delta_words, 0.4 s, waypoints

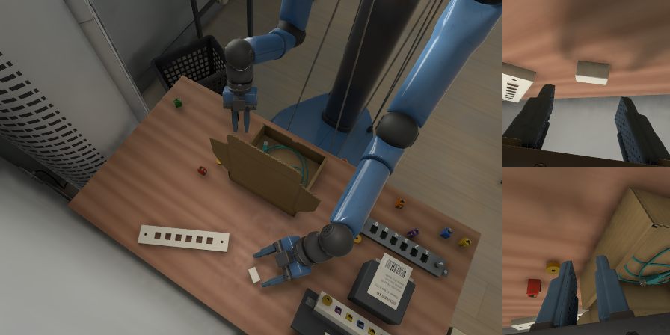R -38 859 511, 0 89 -46, 100 -4 -8, 22. L 25 884 100, -71 67 -20, 27 0 -96, 64. Base. Camera 944, -1 92 40, 100 1 0

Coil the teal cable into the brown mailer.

R right 44 up 19 near 21 tipaway 4 ccw 23 tipleft 20 L left 11 down 26 near 6 ccw 1 B500500500
